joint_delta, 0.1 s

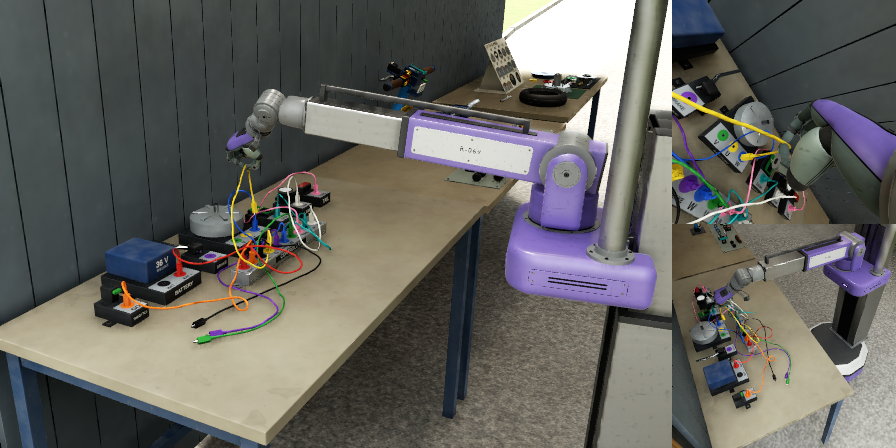R joints 2 95 210 -26 -59 2, 842 -104 246, -4 -42 -91, 99 -10 0, 0, tips 18 39 103, 20 53 103, 7 33 70, -8 29 65, -17 31 57. Torso joints 693. Base. Camera 87 1556 805, 27 -89 -37, -95 -30 1

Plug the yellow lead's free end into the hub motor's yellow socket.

R500500500500500500501t500512493i503488491m500500500r500500499l501500501 B500500500
